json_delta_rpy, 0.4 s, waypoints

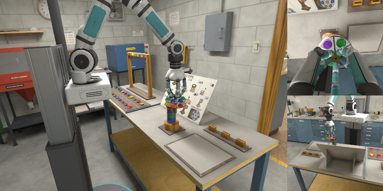R 510 -70 225, 0 0 -100, -71 -70 0, 21, tips 0 -18 145, 18 -7 146, 12 15 146, -10 16 146, -17 -4 146. Base. Camera 121 -896 535, 23 92 -32, 96 -26 -6

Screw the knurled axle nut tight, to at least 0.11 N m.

{"arm": {"position": {"x": 0.9, "y": 0.6, "z": 0.1}, "rotation": {"roll": 0.0, "pitch": 0.0, "yaw": -26.3}, "grip": 0.04, "thumb": {"thumb_x": 0.0, "thumb_y": 13.0, "thumb_z": -7.0}, "index": {"index_x": -18.9, "index_y": 13.7, "index_z": -13.9}, "middle": {"middle_x": -16.4, "middle_y": -16.4, "middle_z": -14.0}, "ring": {"ring_x": 13.2, "ring_y": -18.1, "ring_z": -13.0}, "little": {"little_x": 22.1, "little_y": -0.7, "little_z": -13.1}}}
